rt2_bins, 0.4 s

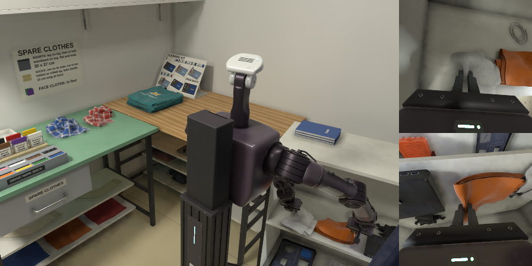R 647 -337 500, 51 29 -81, -31 94 14, 9. L 581 -34 499, 59 -5 -80, 11 -98 15, 10. Base. Camera -848 -666 1661, 65 62 -43, 70 -72 2

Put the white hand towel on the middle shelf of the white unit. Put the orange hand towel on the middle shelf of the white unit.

0 128 128 100 128 128 128 242 128 128 100 128 128 128 243 128 128 128
